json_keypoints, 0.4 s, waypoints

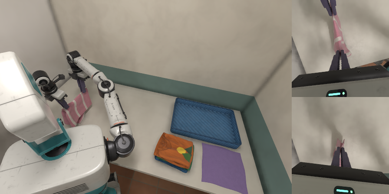R 593 -67 183, -3 2 -100, -68 -74 1, 6. L 465 40 183, 16 -13 -98, -68 -74 -1, 7. Base. Camera -267 -194 887, 67 -28 -69, -32 -94 7
{"right": {"points": [596.8, -69.6, 303.3, 601.5, -57.4, 183.4, 584.0, -76.4, 183.5]}, "left": {"points": [446.4, 55.7, 300.5, 456.0, 30.1, 182.9, 474.5, 50.3, 183.2]}, "base": [0.0, 0.0, 0.000]}

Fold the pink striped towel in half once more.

{"right": {"points": [600.6, -64.8, 289.5, 605.4, -52.0, 169.5, 588.2, -73.0, 169.6]}, "left": {"points": [442.0, 52.6, 287.0, 453.9, 28.5, 169.3, 469.6, 47.7, 169.6]}, "base": [-0.1, 0.0, 0.000]}
